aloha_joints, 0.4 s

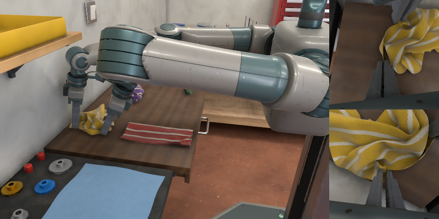R joints 92 -7 -105 38 -83 74 -158, 807 59 826, 18 3 -98, -39 92 -5, 8. L joints 105 23 -117 106 69 -63 104, 678 86 831, 44 0 -90, 21 -97 10, 2. Torso joints 595. Base. Camera 297 859 1333, 18 -88 -45, -98 -20 1
[1.829, 0.405, -2.047, 1.855, 1.208, -1.106, 1.818, 0.02, 1.614, -0.121, -1.834, 0.659, -1.442, 1.291, -2.763, 0.06, 0.595, 0.000, 0.000, 0.000]

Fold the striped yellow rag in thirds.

[1.830, 0.405, -2.047, 1.856, 1.208, -1.107, 1.818, 0.04, 1.613, -0.115, -1.833, 0.660, -1.441, 1.291, -2.768, 0.06, 0.594, 0.000, 0.000, 0.000]
